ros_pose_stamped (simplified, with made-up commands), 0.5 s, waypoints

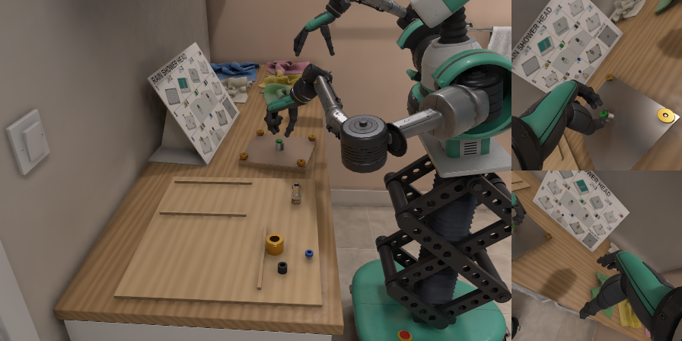R 400 -328 239, 0 0 -100, 100 0 0, 96, tips 15 -12 123, 21 106 124, 4 106 125, -13 107 122, -28 104 102. L 500 -28 79, 7 -1 -100, -87 49 -7, 23, tips 15 -28 124, 23 -66 126, 7 -67 125, -10 -40 66, -22 -39 59. Base. Camera 446 1185 625, 10 -87 -49, -100 -10 -3
right_pose: {position: {x: 0.3996, y: -0.3278, z: 0.2386}, orientation: {x: -0.707, y: -0.707, z: 0.000, w: 0.002}}
right_gripper: {position: 0.0960}
right_thumb: {thumb_x: 0.0150, thumb_y: -0.0120, thumb_z: 0.1231}
right_index: {index_x: 0.0211, index_y: 0.1057, index_z: 0.1242}
right_middle: {middle_x: 0.0040, middle_y: 0.1063, middle_z: 0.1253}
right_ring: {ring_x: -0.0125, ring_y: 0.1067, ring_z: 0.1216}
right_little: {little_x: -0.0281, little_y: 0.1044, little_z: 0.1022}
left_pose: {position: {x: 0.4997, y: -0.0282, z: 0.0790}, orientation: {x: -0.504, y: 0.863, z: -0.024, w: 0.028}}
left_gripper: {position: 0.0235}
left_thumb: {thumb_x: 0.0151, thumb_y: -0.0277, thumb_z: 0.1245}
left_index: {index_x: 0.0234, index_y: -0.0659, index_z: 0.1256}
left_middle: {middle_x: 0.0065, middle_y: -0.0665, middle_z: 0.1250}
left_ring: {ring_x: -0.0100, ring_y: -0.0402, ring_z: 0.0660}
left_little: {little_x: -0.0215, little_y: -0.0395, little_z: 0.0591}
base: {forward: 0.0000, left: 0.0000, turn_left: 0.000}

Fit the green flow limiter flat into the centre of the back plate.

right_pose: {position: {x: 0.3996, y: -0.3277, z: 0.2387}, orientation: {x: -0.707, y: -0.707, z: 0.000, w: 0.002}}
left_pose: {position: {x: 0.4927, y: -0.0072, z: 0.0706}, orientation: {x: -0.506, y: 0.862, z: -0.020, w: 0.009}}
left_gripper: {position: 0.0229}
left_thumb: {thumb_x: 0.0149, thumb_y: -0.0273, thumb_z: 0.1250}
left_index: {index_x: 0.0232, index_y: -0.0652, index_z: 0.1259}
left_middle: {middle_x: 0.0065, middle_y: -0.0666, middle_z: 0.1250}
left_little: {little_x: -0.0212, little_y: -0.0394, little_z: 0.0585}
